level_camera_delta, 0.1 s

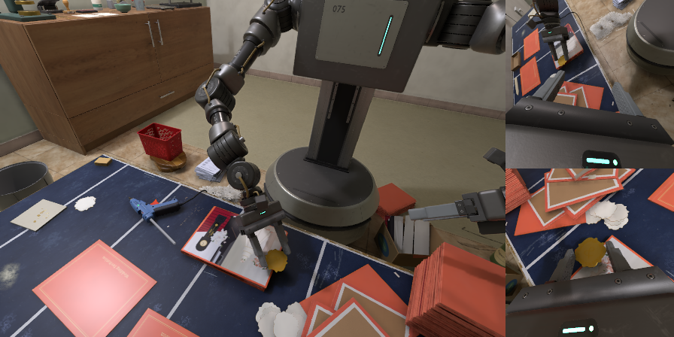R 69 520 332, 38 65 -66, -86 -1 -50, 58. L 358 363 329, -67 65 37, 74 52 43, 88. Camera 572, 2 61 79, 100 -3 0

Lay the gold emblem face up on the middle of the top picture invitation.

R459501530499515500499 L500500500500500500500
